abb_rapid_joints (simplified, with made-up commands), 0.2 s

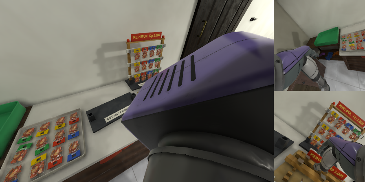R joints -15 26 64 103 63 -35 -14, 239 -661 833, 34 -26 -90, 74 -52 43, 35, tips 15 22 124, 21 73 126, 4 70 125, -12 73 122. L joints 23 85 55 130 95 -100 37, 356 343 1140, 0 0 -100, -100 0 0, 96, tips 15 12 123, 21 -106 124, 4 -106 125, -13 -107 122. Torso joints 386. Base. Head -66 40. Camera 135 -78 1275, 31 -70 -64, -91 -41 0
T_ROB_R: MoveAbsJ [-15.2,26.2,64.1,103.1,63.2,-35.3,-14.4], v10, fine, tool0;
T_ROB_R: g_MoveTo 34.6;
T_ROB_R: Set_thumb [15.1,22.0,124.3];
T_ROB_R: Set_index [20.9,72.8,125.5];
T_ROB_R: Set_middle [4.1,70.5,125.4];
T_ROB_R: Set_ring [-12.4,72.6,121.7];
T_ROB_L: MoveAbsJ [22.7,85.4,55.0,130.1,94.7,-100.5,37.1], v10, fine, tool0;
T_ROB_L: g_MoveTo 96.0;
T_ROB_L: Set_thumb [15.0,12.0,123.1];
T_ROB_L: Set_index [21.1,-105.7,124.2];
T_ROB_L: Set_middle [4.0,-106.2,125.3];
T_ROB_L: Set_ring [-12.5,-106.9,121.5];
Set_torso [386.3];
Set_base [0.0,0.0,0.0];
Set_head [-66.0,40.0];

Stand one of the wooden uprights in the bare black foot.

T_ROB_R: MoveAbsJ [-16.1,28.1,64.2,92.8,74.7,-29.6,-25.8], v300, fine, tool0;
T_ROB_R: g_MoveTo 32.1;
T_ROB_R: Set_thumb [15.1,22.7,124.3];
T_ROB_R: Set_index [21.0,70.8,125.5];
T_ROB_R: Set_middle [4.1,69.5,125.4];
T_ROB_R: Set_ring [-12.4,69.6,121.7];
Set_base [-0.1,-0.2,0.0];
Set_head [-65.8,40.0];
